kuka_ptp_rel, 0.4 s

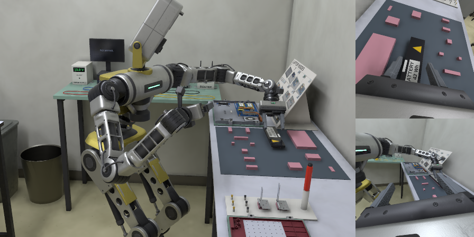R joints 34 24 -6 110 -62 88 -62, 367 -81 1008, -22 97 -8, 90 23 36, 110. L joints 73 73 -75 87 -55 55 -57, 521 319 860, 41 -64 -65, -84 -54 0, 63. Torso joints 282. Base. Camera 1055 -1197 1415, -54 78 -32, 82 57 2

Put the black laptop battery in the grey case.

L: PTP_REL {A1 -0.63, A2 -1.04, A3 -0.04, A4 -1.14, A5 0.37, A6 0.16, A7 -1.51}
